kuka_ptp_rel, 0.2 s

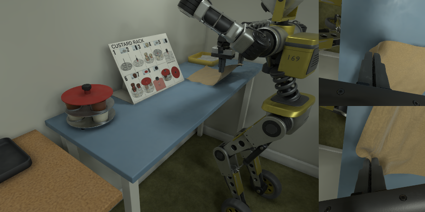R joints 93 53 -90 138 -87 90 -43, 290 -164 87, 0 0 -100, 79 61 0, 2. L joints 128 34 -118 141 -74 59 16, 256 96 105, 1 -8 -100, 98 18 0, 2. Torso joints 350. Base. Camera -348 1077 463, 66 -59 -46, -66 -75 0

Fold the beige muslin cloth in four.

R: PTP_REL {A1 2.33, A2 0.44, A3 1.96, A4 -0.65, A5 3.71, A6 1.58, A7 3.84}
R: GRIP(0.0)
L: PTP_REL {A1 2.71, A2 1.40, A3 1.97, A4 -0.23, A5 4.31, A6 1.11, A7 -2.07}
L: GRIP(5.1)
